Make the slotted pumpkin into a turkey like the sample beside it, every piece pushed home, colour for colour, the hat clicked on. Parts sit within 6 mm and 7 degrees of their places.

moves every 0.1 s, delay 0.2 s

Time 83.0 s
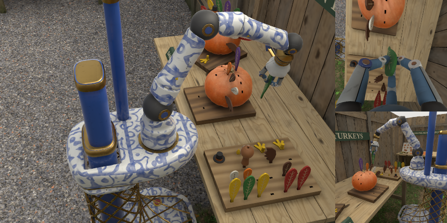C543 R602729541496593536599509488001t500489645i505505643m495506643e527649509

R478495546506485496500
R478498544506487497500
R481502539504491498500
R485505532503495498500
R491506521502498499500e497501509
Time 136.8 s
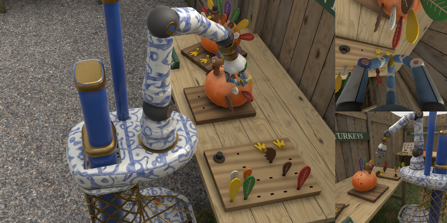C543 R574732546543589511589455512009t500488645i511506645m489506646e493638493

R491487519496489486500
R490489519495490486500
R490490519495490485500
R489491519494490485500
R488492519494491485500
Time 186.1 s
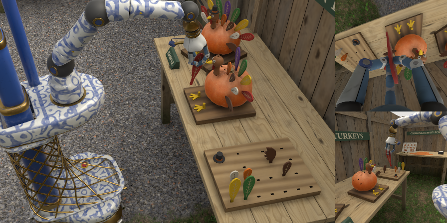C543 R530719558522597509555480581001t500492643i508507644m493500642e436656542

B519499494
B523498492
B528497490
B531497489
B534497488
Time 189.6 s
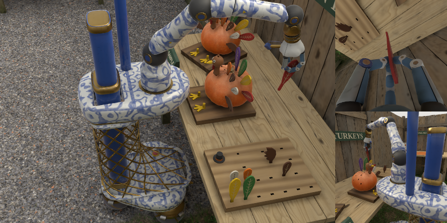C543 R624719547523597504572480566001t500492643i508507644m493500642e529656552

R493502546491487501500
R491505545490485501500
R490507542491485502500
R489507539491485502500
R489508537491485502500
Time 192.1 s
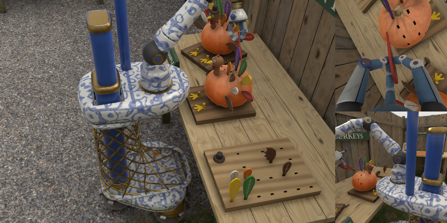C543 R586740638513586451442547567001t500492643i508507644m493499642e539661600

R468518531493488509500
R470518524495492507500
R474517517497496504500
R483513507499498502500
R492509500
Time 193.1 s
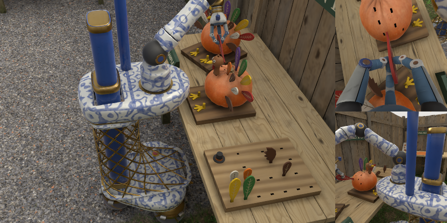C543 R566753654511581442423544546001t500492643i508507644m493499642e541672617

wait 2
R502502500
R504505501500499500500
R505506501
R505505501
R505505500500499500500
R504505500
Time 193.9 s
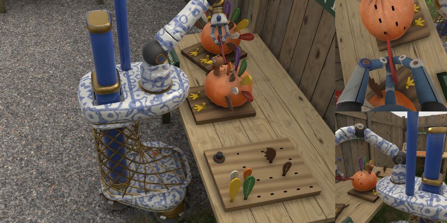C543 R568755654512581442422543546001t500492643i508507644m493499642e542673617

R503504498
R502503496
R501502494
R501502493
R501502494
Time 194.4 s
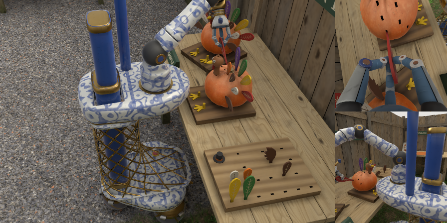C543 R570757653512581443422543545001t500492643i508507644m493499642e543675617

R501502496
R501501498
hold
hold
hold
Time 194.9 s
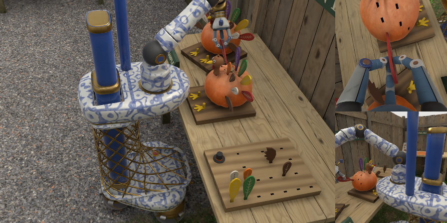C543 R570759651512581443422544545001t500492643i508507644m493499642e543674616

hold
R501502496
R501504492500500501500
R502504490
R502504490
R502505491
R502504492
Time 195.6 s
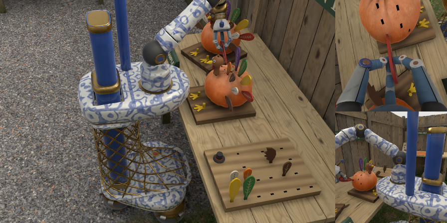C543 R571760648511581443422543545001t500492643i508507644m493499642e544673614

R501503495
hold
hold
hold
R500499499
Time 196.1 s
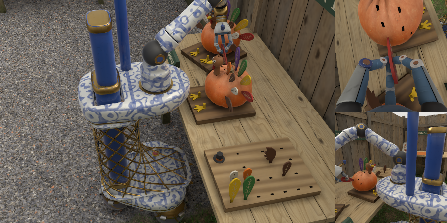C543 R572762645511581443422543545001t500492643i508507644m493499642e544673612

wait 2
R500500500
Rt500515490i478485482m521491484
Rt500505497i492494495m508497495
R500500499t500499500i501500500m499500500
Rt500499500i501501500m499501500
Rt500499500i501500500m499501500
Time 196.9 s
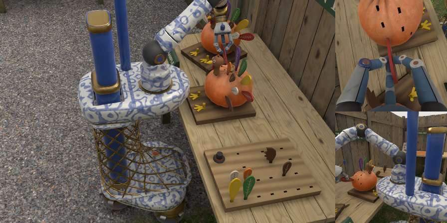C543 R572762645511581443422543545002t500491643i508507644m493499642e544673612

Rt500499500i501500500m499501500
R500499501t500494500i505502500m494505501
R499494507500499500500t500486502i514506501m486512503
R497489513t500485502i515506501m485513503
R496484519t500489502i510504502m490509503
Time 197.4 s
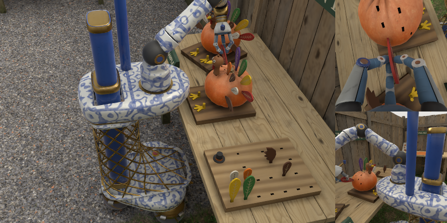C543 R572761645511581442422543545012t500486644i512510644m488503643e544673612

R495480522i504501501e497504511
R496480520t500498501i501500501
R499480514500501500500
R505478501501503498500t500499500m499501500
R510476489502505496500
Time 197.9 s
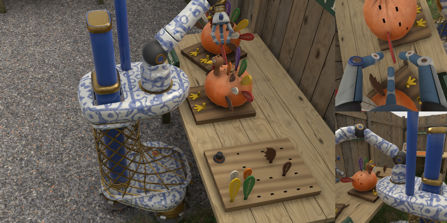C543 R570752655512581443421543544040t500472647i525515646m476514646e542674617

R514476478503509494500
R516478472504513492500
R516481471504515490500
R514484471504515490500
R513486472504515491500
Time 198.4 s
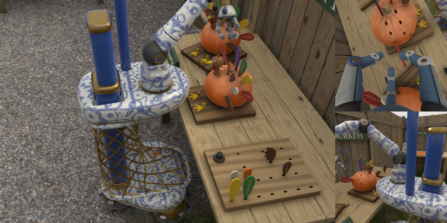C543 R576740646511583446435548559041t500471646i525515647m475514646e539666610

R513487472505515491500
R512489473505515491500
R511491473504515491500
R510492473504515491500
R510493474505515492500
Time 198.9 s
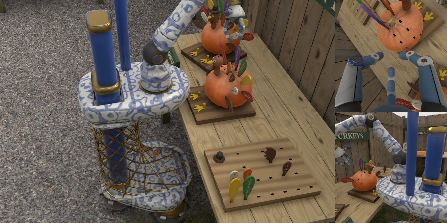C543 R583733631511586450464550578041t500471646i525515647m475514646e534657598

R510493475505515492500
R509494475505515492500e492492485
R508494475504515492500e492493485
R508495475504516492500
R509496476505516493500
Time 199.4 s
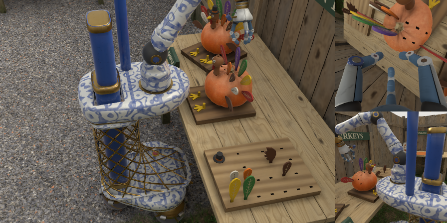C543 R588729617511589455496546589041t500471646i525515647m475514646e528651589

R508497476505516493500
R507497476504516493500
R507497476504516493500
R507498476505516493500
R507499476505516493500
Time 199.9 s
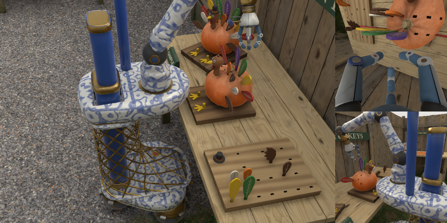C543 R593727603510591459529536588041t500471646i525515647m475514646e524648584

R507499477504516493500
R507499477504516494500
R506499477505516494500
R506500476505516494500
R505501477504516494500
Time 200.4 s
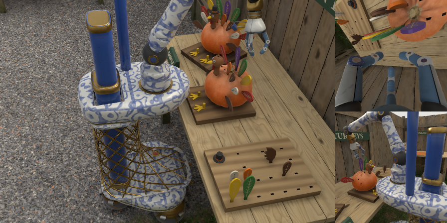C543 R596727592510593464556524579041t500471646i525515647m475514646e520646580

R506501477504517494500
R505501477504517495500
R505502477505516495500
R505502477505516495500
R505502477504517495500
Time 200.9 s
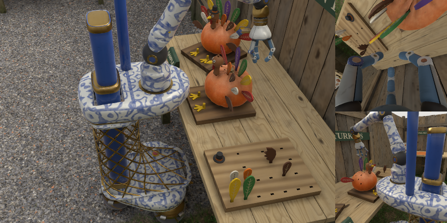C543 R600728578510595470582509556041t500471646i525515647m475514646e519645576

R505503477504517495500
R505503477504517495500
R504503477504517496500
R504504477504517496500
R504505476505517496500
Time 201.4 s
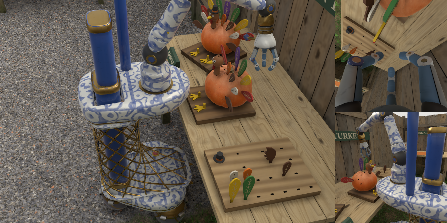C543 R602729565510596475596497527041t500471646i525515647m475514646e519646573

R504505476505517496500
R504505476504517496500
R503506477504517497500
R503507477504517497500
R503507476504517497500
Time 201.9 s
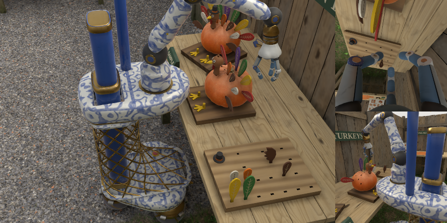C543 R605732552509598480599489494041t500471646i525515647m475514646e521647569

R503507476504517497500e505505487
R503508476504517497500
R503508475504517498500
R503509476504517498500
R502510475504517498500
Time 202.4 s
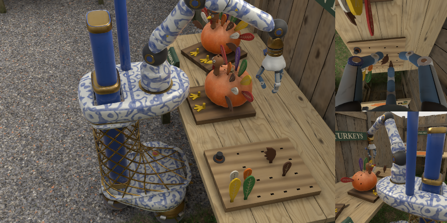C543 R606737539509599486591486461041t500471646i525515647m475514646e524650562

R501511474504517498500
R502512474504518498500
R502512474504518498500
R502513474504517499500
R501514474504517499500
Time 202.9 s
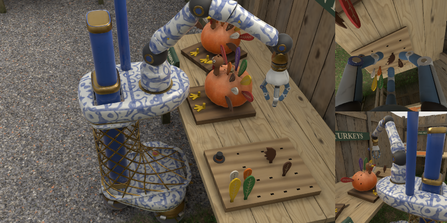C543 R607743525508599491572488432041t500471646i525515647m475514646e529655556

R501516472504517499500
R500517472504517499500
R500519471504518499500
R500521471504518499500
R499524470503517500500
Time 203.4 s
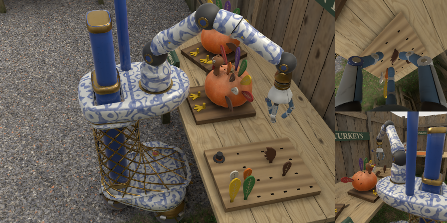C543 R608751510507600497546494411041t500471646i525515647m475514646e534662548

R499527470503516500500
R499528475502510500500
R499527480
R499520488
R499512495
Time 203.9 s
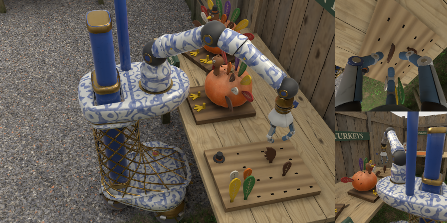C543 R608766495507600501521500402041t500471646i525515647m475514646e540674538

R500505499
R500501500
hold
hold
hold
R498509500t500505500i495497500m504498500
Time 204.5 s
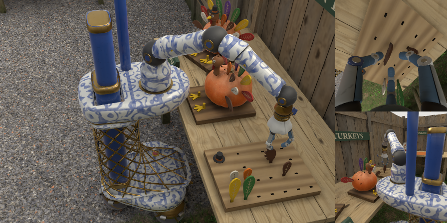C543 R607770492507600501522499402041t500471646i525515647m475514646e541678535

R497519499t500511500i491494500m509495500
R498526499t500512500i490494500m510494500
R500527500t500512500i489494500m510494500
R501522500t500505500i495497500m508496500
R500517500t500507497i490494495m510494496
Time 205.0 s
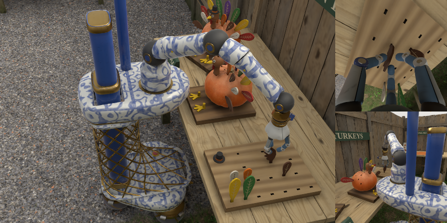C543 R607779492507600501522500402021t500482647i516509647m483510647e542681534

R500509500t500502500i498498500m501499500
Rt500503499i496498498m503498498
Rt500514493i486490491m515490491
R500499500t500524484i474484478m527483478e497499497
R500494500t500525483i475483478m526483478
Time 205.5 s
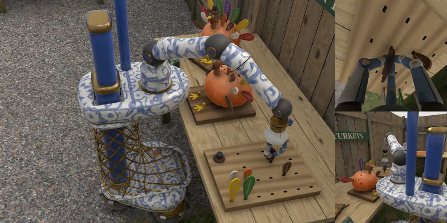C543 R607785492507600501522499402007t500487646i509506645m491506645e544684533

R500488500t500524485i478484481m522484481
R500481500t500522486i477485480m523485480
R500476500t500522487i477485481m522485481
R500475500t500521487
R500479500i478485482m522485482
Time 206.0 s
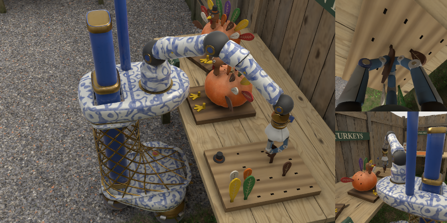C543 R607779492507600501522499402001t500489645i505505644m495505643e542682533

R500487500m521486482
hold
Rt500520488m521486483
Ri479486483
hold
Rm520486483
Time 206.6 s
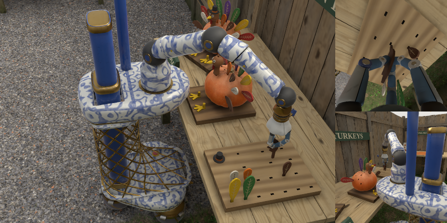C543 R607772492507600501522499402001t500489645i505505644m495505644e541678534

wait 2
R499492501
R497483502
R494474507499496499500
R490469511497492499500
R486467516495487500500
R484468519495484500500
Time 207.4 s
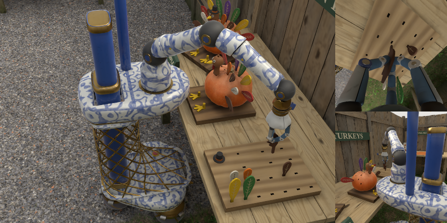C543 R605763494508600500526498403001t500489645i505505644m495505644e538673536

R483470520495483500500
R483473520494483501500
R483476521494482501500
R484478521494482501500
R484480520494483502500
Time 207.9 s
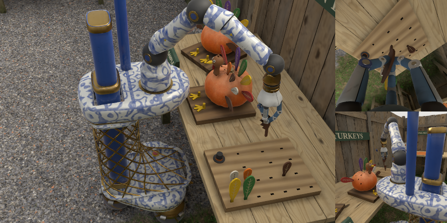C543 R596747505510599491553487416001t500489645i505505644m495505644e526656547

R484482521494483502500
R484483521494483502500
R484483521494483503500
R486484520494483503500
R486486521494483503500
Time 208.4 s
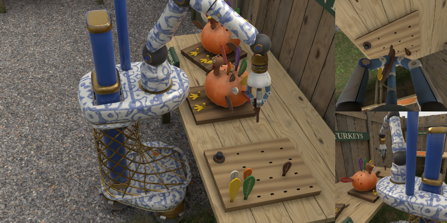C543 R587737516512598482578480441001t500489645i505505644m495505644e513646559

R486487521494483504500
R486487520494484504500
R486488520494484504500
R486489521493483504500
R487490521493484504500
